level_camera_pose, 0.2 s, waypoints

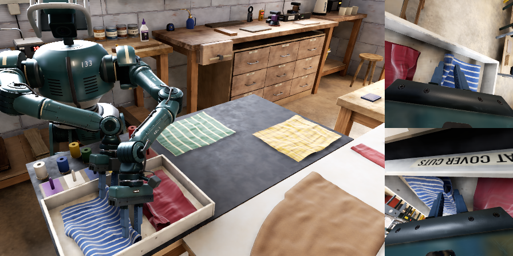R -247 613 655, -4 86 -51, 75 37 56, 25. L -149 615 515, 4 81 -59, -75 -36 -55, 25. Base. Camera 651, 1 50 87, 100 -2 0
R438653414496586449575537556025 L463654379504581441425464445025 B500500500

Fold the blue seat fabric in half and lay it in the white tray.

R438653414496586449575537556040 L463653379503581441425463445040
